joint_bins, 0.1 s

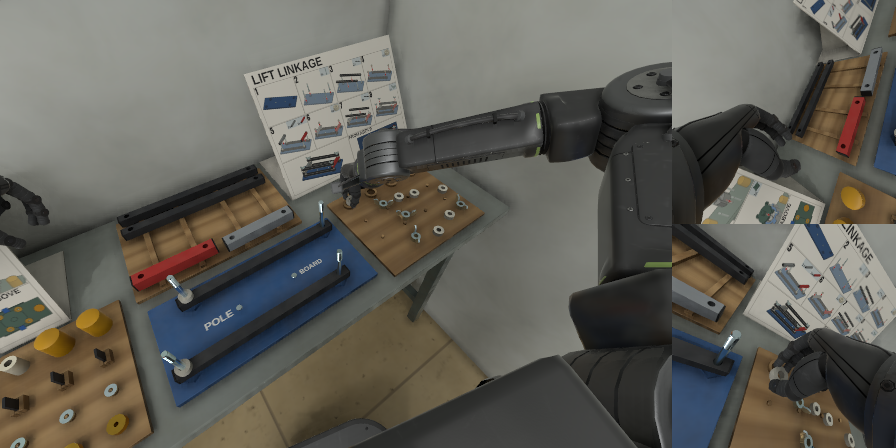R joints 105 53 -122 113 50 -54 80, 541 -214 88, 1 0 -100, 100 -3 1, 16, tips 13 25 105, 20 51 105, 5 54 105, -8 33 50, -18 33 45. L joints 129 70 -123 113 88 -54 24, 515 289 223, 0 0 -100, -95 32 0, 27, tips 12 -19 105, 20 -59 105, 6 -59 106, -8 -34 55, -17 -32 50. Torso joints 656. Base. Head -20 50. Camera 126 -27 541, 60 -22 -77, -34 -94 0

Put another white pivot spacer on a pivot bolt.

131 121 133 130 133 122 130 3 128 128 128 128 128 128 128 128 128 128 128 128 128 128 128 128 128 128 128 128 128 128 85 128 128 128 128 128 128 128 128 128 128 128 128 128 128 128 128 128 128 128 128 128
